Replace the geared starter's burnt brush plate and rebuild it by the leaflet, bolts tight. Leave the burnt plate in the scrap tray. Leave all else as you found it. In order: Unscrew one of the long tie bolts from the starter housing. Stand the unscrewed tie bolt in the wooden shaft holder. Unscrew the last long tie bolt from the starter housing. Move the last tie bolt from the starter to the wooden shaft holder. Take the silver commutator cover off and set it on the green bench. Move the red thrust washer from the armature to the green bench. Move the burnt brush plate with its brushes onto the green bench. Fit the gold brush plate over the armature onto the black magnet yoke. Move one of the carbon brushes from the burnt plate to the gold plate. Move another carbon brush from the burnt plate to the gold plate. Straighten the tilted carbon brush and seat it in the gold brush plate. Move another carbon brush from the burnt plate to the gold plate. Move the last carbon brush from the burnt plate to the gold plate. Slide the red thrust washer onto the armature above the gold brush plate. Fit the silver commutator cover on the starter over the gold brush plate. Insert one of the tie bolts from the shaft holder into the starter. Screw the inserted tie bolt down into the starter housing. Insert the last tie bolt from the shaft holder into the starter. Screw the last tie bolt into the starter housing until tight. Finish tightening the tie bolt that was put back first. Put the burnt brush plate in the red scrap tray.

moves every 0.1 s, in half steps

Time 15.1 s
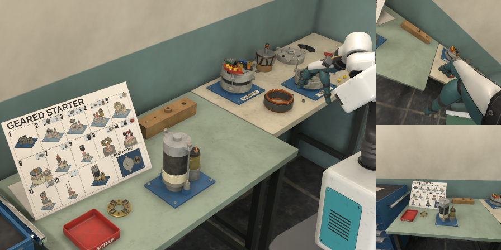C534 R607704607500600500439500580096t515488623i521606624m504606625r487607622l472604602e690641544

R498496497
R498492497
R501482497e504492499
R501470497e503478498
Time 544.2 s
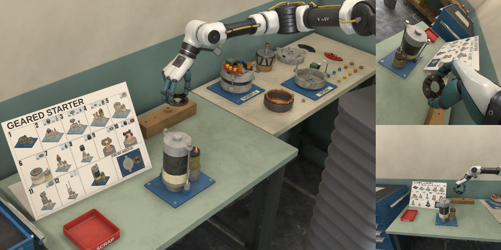C534 R499721622500600500432501427064t514507624i524585625m506586625r490543556l478542551e591665662

R469456494500508500500
R475466495500506500500
R488478496
hold
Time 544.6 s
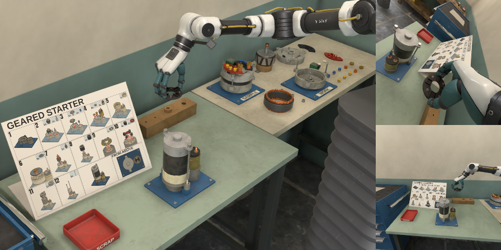C534 R494716622501600500429501429064t514507624i524585625m506586625r490543556l478542551e588669657

hold
hold
hold
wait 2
R503498501
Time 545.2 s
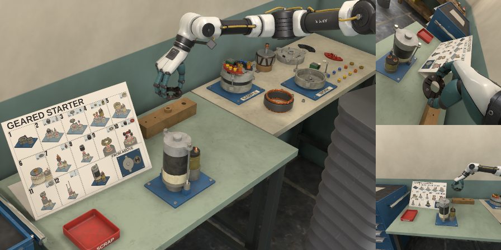C534 R494716622501600500430501429064t514507624i524585625m506586625r490543556l478542551e588669657

hold
hold
hold
B502500502
B507500507
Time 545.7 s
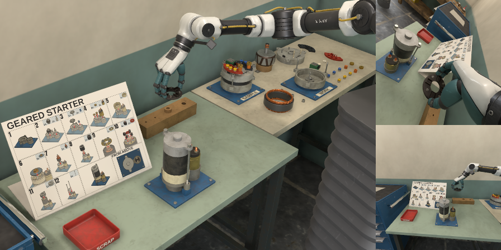C534 R494716621501600500430501429064t514507624i524585625m506586625r490543556l478542551e588669657

B515501515
B523502523
B530503530
R496498491 B537503536
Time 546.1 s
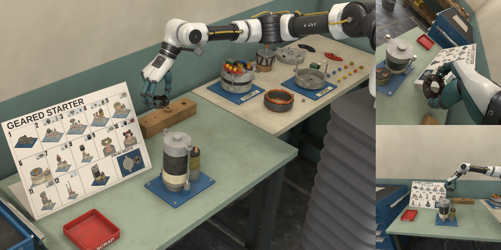C534 R482716603501600500435500424064t514507624i524585625m506586625r490543556l478542551e575669647

B542504542
Rt501512500i498494500m501494499 B545504545
B548505548
B549505549
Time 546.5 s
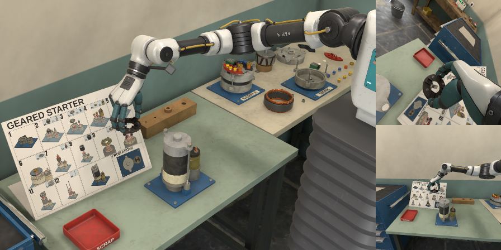C534 R462716567501600500446501416064t515507624i523585625m506586625r490543556l478542551e549669624

B549505549
B548505548
B545504545
B541504541
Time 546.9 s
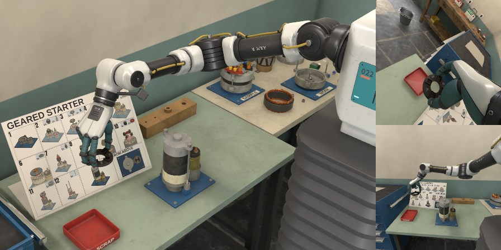C534 R447716526501600501458501409064t515507624i523585625m506586625r490543556l478542551e525669596

B535503536
B529503529
B522502522
B514501514
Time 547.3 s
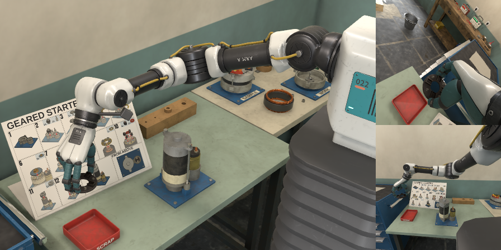C534 R441716503501600501466501406064t515507624i523585625m506586625r490543556l478542551e512668576

B506500507
hold
hold
hold
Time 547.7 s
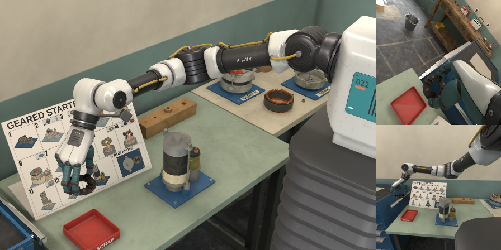C534 R441716502501600501466501406064t515507624i523585625m506586625r490543556l478542551e511668574

hold
hold
R501508502500512500500
R503520508499526503500
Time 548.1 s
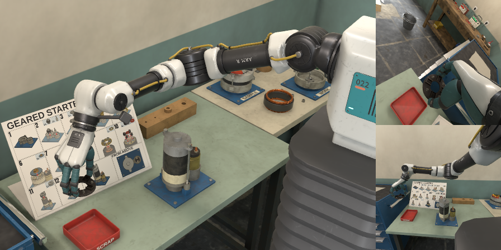C534 R441717502501600500461501408064t515507624i523585625m506586625r490543556l478542551e511668574

R506528513499534503500
R507528510498536501500
R506526508500538500500
R505526507500538500500
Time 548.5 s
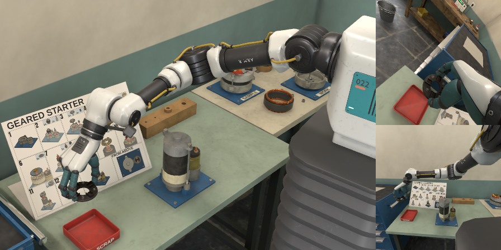C534 R441723504500600500439500421064t515507624i523585625m506586625r490543556l478542551e514669578

R503522505500538500500
R503520505500538500500
R503518505500540500500
R503518505500540500500
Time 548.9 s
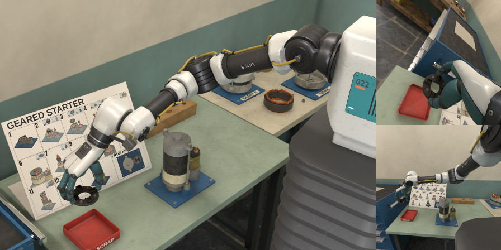C534 R441728505500600500419500441064t515507624i523585625m506586625r490543556l478542551e518676578

R503516505500538500500
R503516505501538502500
R503516505501538502500
R503518505500538500500
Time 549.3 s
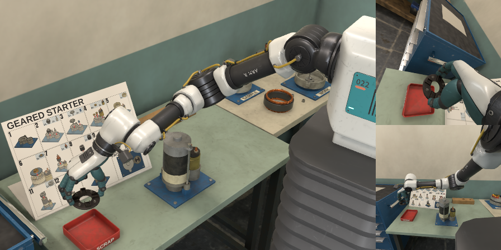C534 R442732506500600500407500464064t515507624i523585625m506586625r490543556l478542551e522685574

R502516503500538500500
R502518503502538499500
R504518502502538499500
R503520505500538500500
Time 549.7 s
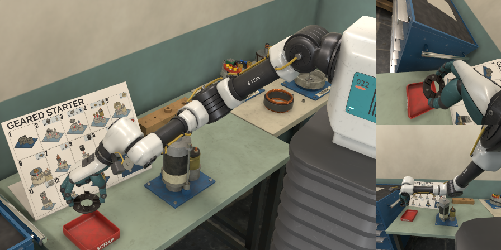C534 R442737507500600500400500491064t515507624i523585625m506586625r490543556l478542551e525693566

R502522506501538502500
R503524508501540502500
R503526505500540500500
R502526506500538500500
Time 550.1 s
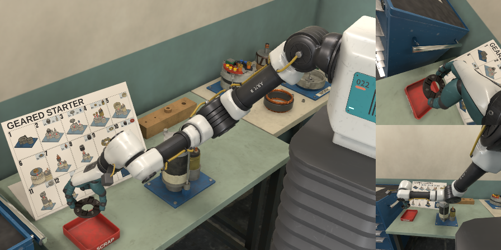C534 R442742509500600499402500519064t515507624i523585625m506586625r490543556l478542551e529699557

R503528508500536500500
R503532508503538501500
R503534508500538500500
R503536508500538500500
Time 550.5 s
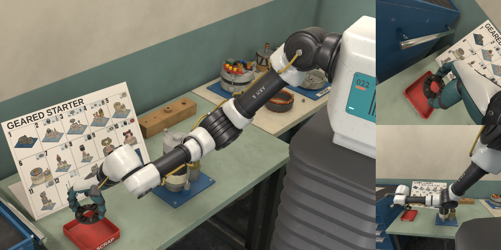C534 R442750511500600500410500544064t515507624i523585625m506586625r490543556l478542551e531703548

R502536511500538500500
R503534508501538502500
R503530508501534502500
R503526505500526500500
